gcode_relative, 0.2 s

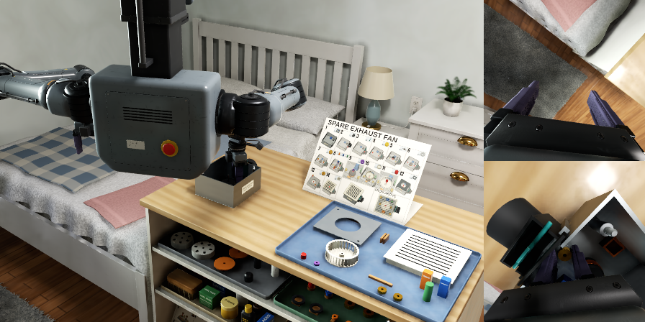R 525 -110 39, 2 -1 -100, -87 -50 -2, 30. L 331 401 182, 1 0 -100, 0 -100 0, 94. Base. Camera -1273 -488 1004, 88 18 -44, 20 -98 2

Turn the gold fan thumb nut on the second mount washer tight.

T1 G91 G1 X-0.2 Y0.3 Z0.0 A-0.4 B-0.1 C22.4 S30.3
